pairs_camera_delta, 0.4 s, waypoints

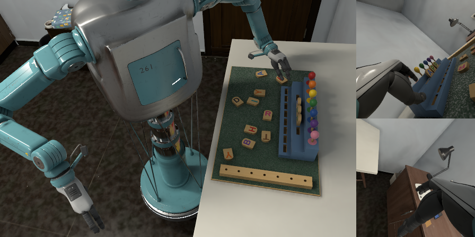R -258 280 914, 12 62 77, 52 62 -58, 96, tips 15 -12 123, 21 106 124, 4 106 125. L 479 -186 1359, 37 92 8, -15 -3 99, 23, tips 15 -20 124, 15 -74 125, 7 -44 74. Camera 1086, -12 -62 -77

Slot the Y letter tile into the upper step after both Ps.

R: position x=+0 y=+0 z=+0 | L: position x=+2 y=-20 z=+37 rotation rx=+22.3 ry=+27.0 rz=+8.9 grip=+1 thumb thumb_x=+0 thumb_y=-1 thumb_z=+0 index index_x=+0 index_y=+0 index_z=+0 middle middle_x=+0 middle_y=+0 middle_z=+0
